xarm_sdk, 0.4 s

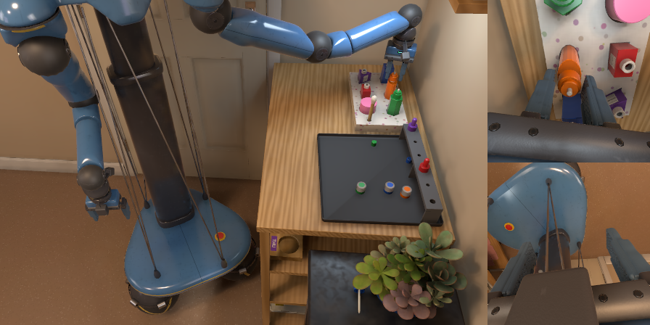R 148 -225 727, -14 2 -99, -35 -94 3, 94. L 160 848 945, 0 0 -100, -69 -72 0, 36. Base. Camera 1098 -107 1821, -65 25 -72, 40 91 -5
right.set_servo_cartesian([147.5, -224.7, 726.8, 178.3, 7.8, -20.6])
right.set_gripper_position(850)
left.set_servo_cartesian([159.9, 847.9, 944.9, 180.0, 0.2, -43.9])
left.set_gripper_position(324)
base.move(0.0, 0.0, 0.0)

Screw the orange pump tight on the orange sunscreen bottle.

right.set_servo_cartesian([147.8, -224.7, 726.6, 178.3, 7.8, -20.6])
left.set_servo_cartesian([160.7, 847.5, 945.4, 179.9, 0.2, 11.0])
